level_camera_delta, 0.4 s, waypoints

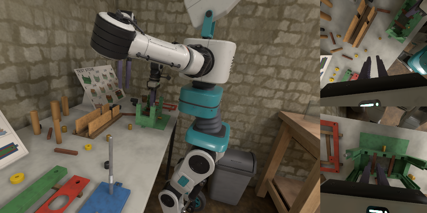R -15 350 960, 0 100 -1, -24 -1 -97, 20. L -145 165 678, -1 100 1, 89 0 45, 20. Base. Camera 430, 4 34 94, 99 -10 0

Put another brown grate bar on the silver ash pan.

R514425522501495500500 L418540492506500502500 B500500500
